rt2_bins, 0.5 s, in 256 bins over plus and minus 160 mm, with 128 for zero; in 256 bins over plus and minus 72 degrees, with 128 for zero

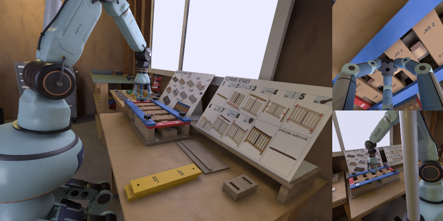R 358 210 145, 0 0 -100, 95 30 0, 27, tips 0 -21 147, 19 10 146, -19 11 147. Base. Camera 81 -641 340, 45 85 -28, 89 -44 8

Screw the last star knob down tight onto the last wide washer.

0 107 217 129 128 128 139 233 128 128 128 128 128 128 127 127 128 128 128 128
